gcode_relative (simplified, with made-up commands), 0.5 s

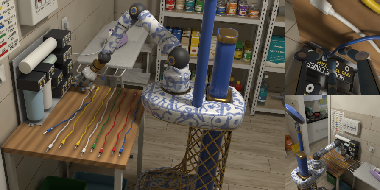R 636 -134 43, 61 0 -79, -1 100 -1, 30, tips 0 -23 147, 20 12 147, -19 11 147. Base. Camera -39 1747 1075, 14 -87 -48, -98 -18 4

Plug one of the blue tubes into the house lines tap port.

G91 G1 X0.0 Y0.0 Z0.0 A0.0 B0.0 C0.0 S10.3
M100 (thumb) 0.0 7.4 0.0
M100 (index) -6.9 -3.9 0.1
M100 (middle) 6.1 -2.9 0.1
